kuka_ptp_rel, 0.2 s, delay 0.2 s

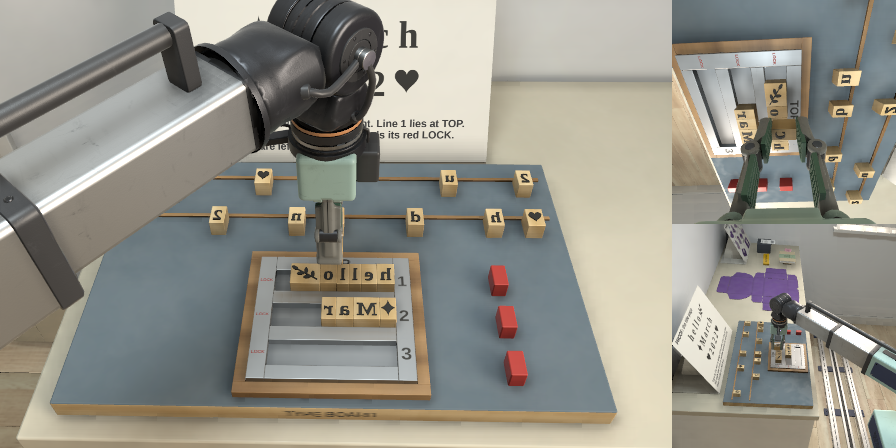R joints -49 92 135 135 0 -92 49, 524 555 98, 0 0 -100, -1 100 0, 27. Torso joints 606. Camera 551 103 584, -3 70 -72, 100 4 -1

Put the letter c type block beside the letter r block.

PTP_REL {A1 0.20, A2 -1.04, A3 -2.1, A4 -2.1, A5 0.00, A6 1.03, A7 -0.20}
GRIP(18.1)
